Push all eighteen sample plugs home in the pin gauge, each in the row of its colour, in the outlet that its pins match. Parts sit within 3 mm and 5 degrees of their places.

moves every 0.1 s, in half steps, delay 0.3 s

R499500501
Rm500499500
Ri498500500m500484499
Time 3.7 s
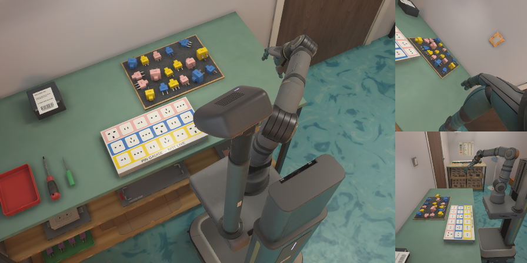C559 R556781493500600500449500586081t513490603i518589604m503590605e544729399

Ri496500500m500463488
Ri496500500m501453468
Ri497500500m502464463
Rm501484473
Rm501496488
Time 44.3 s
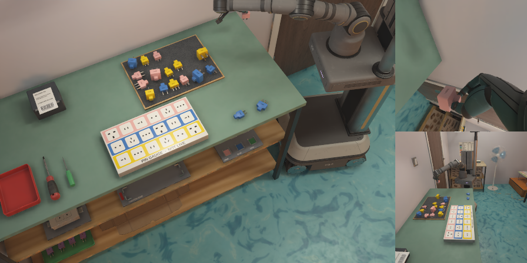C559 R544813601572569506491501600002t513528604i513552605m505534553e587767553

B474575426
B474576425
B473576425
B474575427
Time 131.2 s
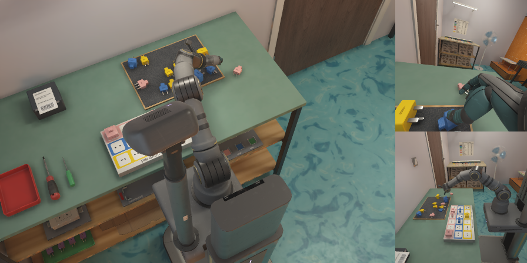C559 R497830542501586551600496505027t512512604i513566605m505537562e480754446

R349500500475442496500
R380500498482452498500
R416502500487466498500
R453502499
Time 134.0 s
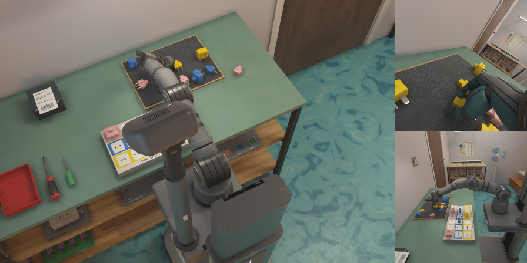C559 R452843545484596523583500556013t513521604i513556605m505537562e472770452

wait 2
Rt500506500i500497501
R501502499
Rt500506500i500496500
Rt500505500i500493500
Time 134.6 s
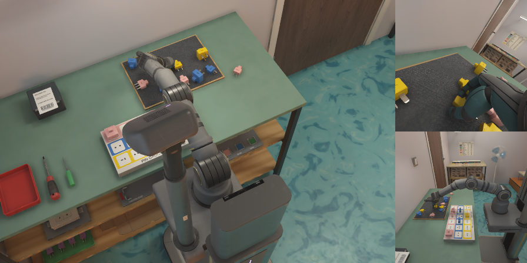C559 R452844545484596523583500556017t513519605i513559605m505537563e472770452

Rt500505500i500493500
Rt500505500i500494500
Rt500504498i500496498
R501498501t500509497i501492497m500500498
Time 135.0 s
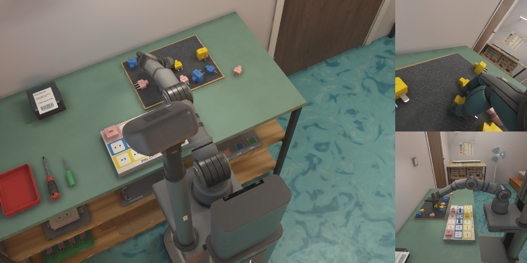C559 R452844545484596523583500556008t513525605i513555606m505537563e472770452

R501488501t501513495i502487495m500500497
R501472501i502488496
R503448500t501513496i502487496m500500497
R507430496499506501500
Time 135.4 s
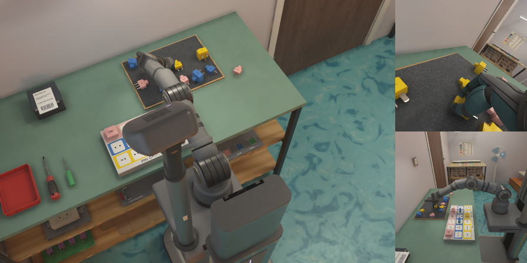C559 R452844545484596523583500556006t512526604i513553606m505537562e472770452

R530424486494518503500m500500497
R562434473489536502500e518460487
R604456457483558505500e526462490
R636478442480576505500m500500498
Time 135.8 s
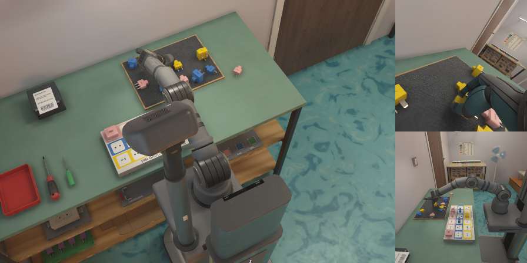C559 R452838545484596523583500556005t513527604i513552605m505537559e473767451

R658492430479586503500
R668498423483588499500
R672500422489586497500m500500498e558466496
R671500421496582493500
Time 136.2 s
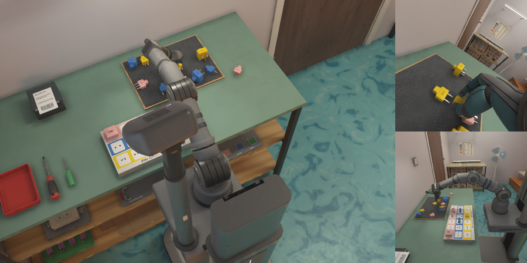C559 R465830539487597520594506532005t512527604i513552606m505537556e477761450

R671500421503578489500
R667502422509574486500m500501498
R648512431511564485500
R622522444512552486500
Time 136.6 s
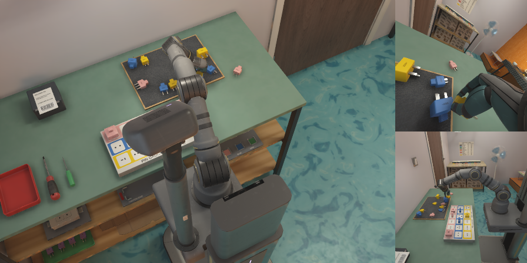C559 R496829525498598517598506480005t512527604i513552606m505537554e488753448

R581528461509534489500
R545528478
R519520491
R507512496500502497500
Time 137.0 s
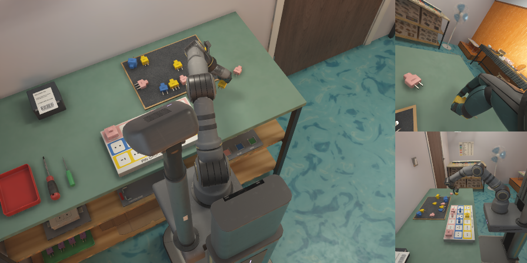C559 R517831516510597521587502451006t512527604i513552606m505538552e492750446

hold
R500500500
hold
hold
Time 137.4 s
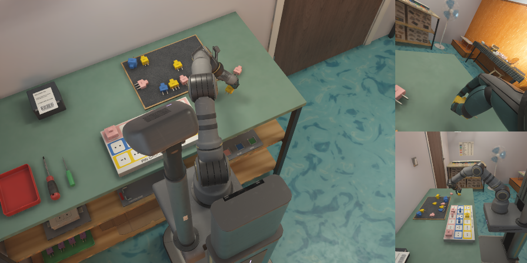C559 R523834513515596523583500444006t512527604i513552606m505538552e493751447

hold
hold
hold
R499500501
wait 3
R500498500
hold
R500504500
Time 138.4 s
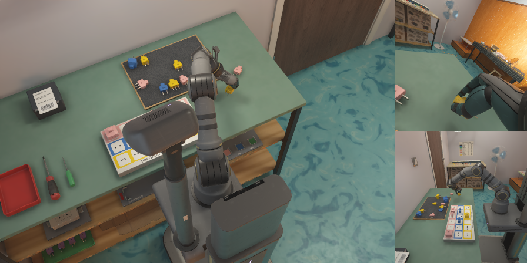C559 R523835513516596523583500444006t512527604i513552606m505538552e493751447

R500516500
R500530500
R500542500
R500546500
R500546500
R500538500
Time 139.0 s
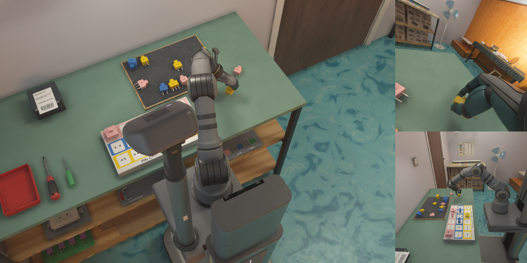C559 R523838513516596523583500444006t512527604i513552606m505538552e493753448

R500530500
R500520500
hold
R500504500
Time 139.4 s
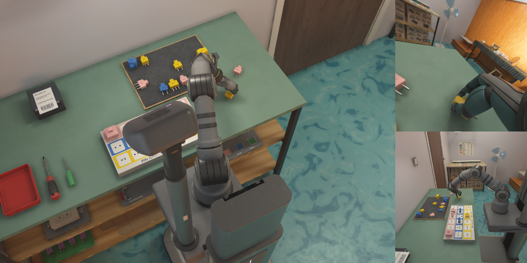C559 R523844513516596523583500444006t512527604i513552606m505538552e492755450

hold
hold
hold
Rt501509497i501490497
R500496500t500503499i500497499
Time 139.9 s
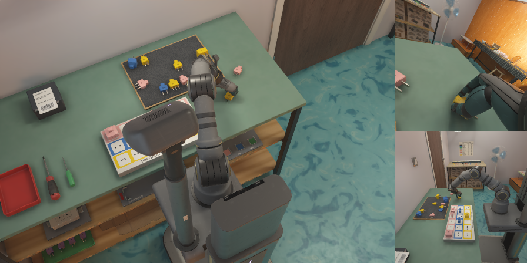C559 R523846513516596523583500444006t512527604i513552606m505538552e492757451

Rt500499500i500501500
R500494500t500499500
Rt500498500i500502500
R500494500t500498500i500502500
R500490500t500495500i500506500m500500501
R500480500t500490500i500510500m500497503
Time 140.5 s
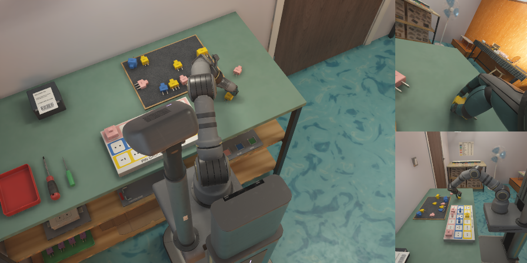C559 R523846513516596523583500444008t512525604i513554606m505538552e492756451

R500456500t500488500i500511500m500498506
R497432503501500501500m500499507
R477420510504492499500m500501506
R449426522509480498500t501498500m500501504e478466466
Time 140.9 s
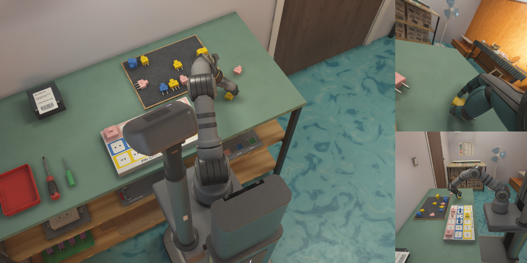C559 R523844513516596523583500444018t512518604i513562606m505536554e493755450

R408450538514462495500
R371472552520446495500
R344488563526436496500m500500501
R331496570527430497500
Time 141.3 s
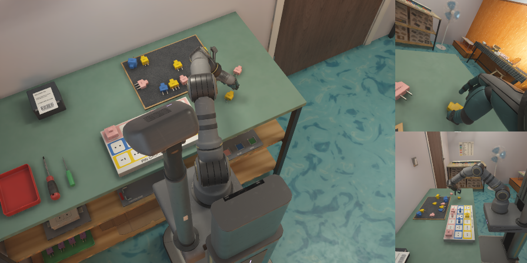C559 R518832515515595526586501449028t512511604i513567606m505537561e490749445

R328498572530430500500
R325500572530428500500
R326502574530430503500
R326502574530430503500
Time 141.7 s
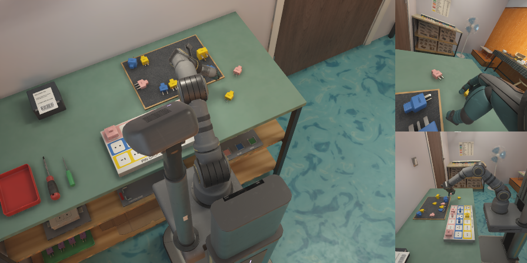C559 R498830524507591540597503476028t513511604i513567606m505537562e484749443

R328502575529430506500
R328502575528430507500e451546512
R335502574526434508500
R348504568525440507500
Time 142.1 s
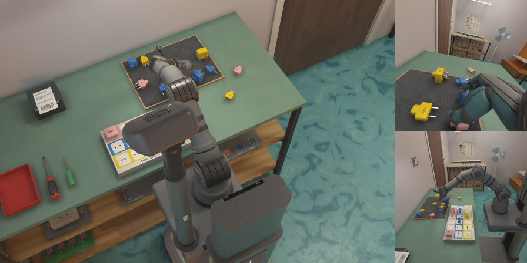C559 R469830536488584553599504516028t513511604i513567606m505537562e476752443

R381504554521452505500
R416504538515466505500
R454502523510480505500
hold
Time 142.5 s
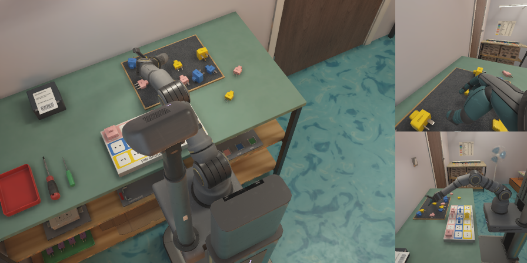C559 R442830548465575556586502550028t513511604i513567606m505537562e469760445

hold
hold
hold
hold
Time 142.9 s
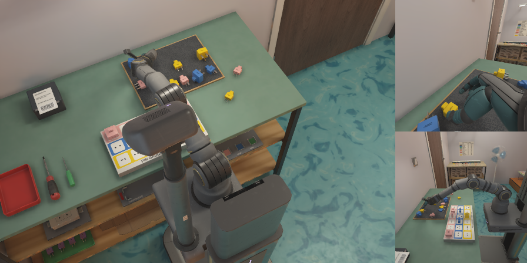C559 R430830553455571555578500563028t513511604i513567606m505537562e467766447

hold
R503500500
hold
hold
R503498500
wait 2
R498510507
R495524513499498499500
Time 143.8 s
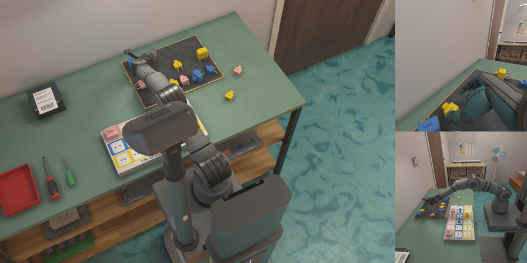C559 R430830553455570555578500563028t513511604i513567606m505537562e467766447

R491540519
R489546524
R489548521500498500500
R492544515
R497536508
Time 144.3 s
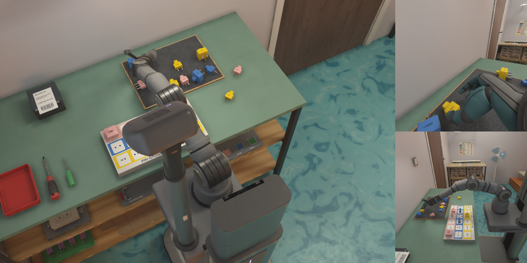C559 R429834555455571554577500564028t513511604i513567606m505537562e467772450

R500526503
R501514501
hold
hold
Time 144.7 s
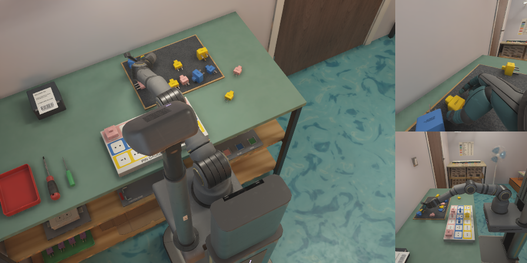C559 R428841557455571554577500564028t513511604i513567606m505537562e466778452

hold
R500502500t500503500i500497500
R500504500t500505500i500495500
Rt500505500i500495500
Rt500505500i500494500
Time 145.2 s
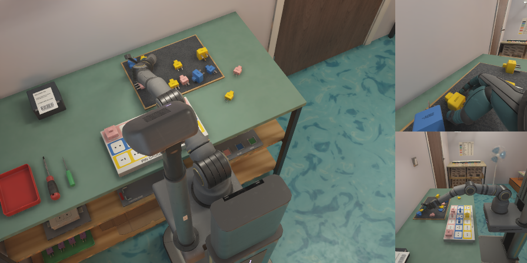C559 R428843557455571554577500564028t513511604i513567606m505537562e466779452

Rt500504500i500494500
Rt500504500i500493500
Rt499500500i500497499
R501496499t500505499i501494498m500500499
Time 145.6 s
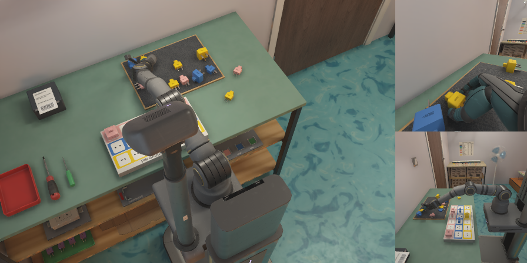C559 R428843557455571554577500564020t513517604i513561606m505537562e466780452

R503486500t500510498i501490497m500500497
R503472500t501513497i502488497
R503448500m500500497
R508430500t501513497i501488497m500500497
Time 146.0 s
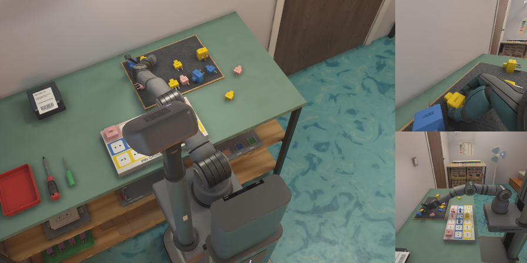C559 R428843557455571554577500564018t513517605i513558605m506537562e466779452

R530426500499500499500t501512498
R562434500496500498500m500500497
R605454499492498497500
R642472496489498497500
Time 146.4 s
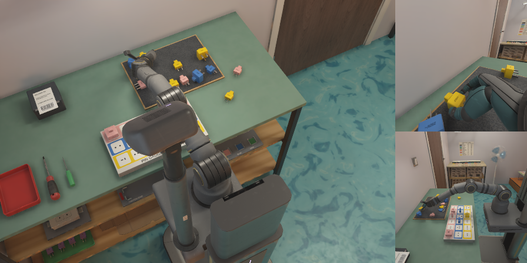C559 R429834557455571554577500564016t513519604i512558605m506537558e468773451

R668488488487496498500i502488497m500500498e570424485
R677494480487494498500
R678496470489492499500
R679496462490490501500m500501498
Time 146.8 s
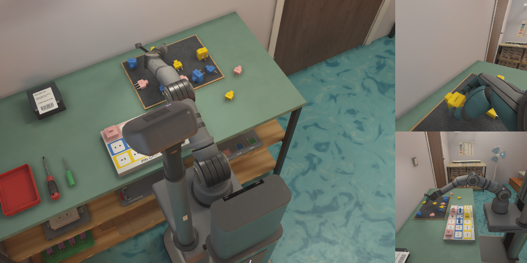C559 R448828557455574550576502565016t513518604i512558605m506537555e477760449

R678498452491488502500
R676500443493486504500
R672502433494486505500
R667502425495484507500
